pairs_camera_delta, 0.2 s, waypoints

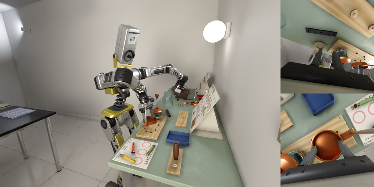R 66 177 975, 28 96 7, -63 23 -74, 71. L 265 57 1187, -41 87 29, -12 26 -96, 32. Base. Camera 1314, -5 -97 -26

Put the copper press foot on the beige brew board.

R: position x=-1 y=+14 z=+10 rotation rx=+0.0 ry=-1.0 rz=-0.3 grip=+19 | L: position x=+0 y=+0 z=+0 rotation rx=+0.1 ry=+0.0 rz=+0.1 | base forward=+0 left=+0 turn_left=+0.0
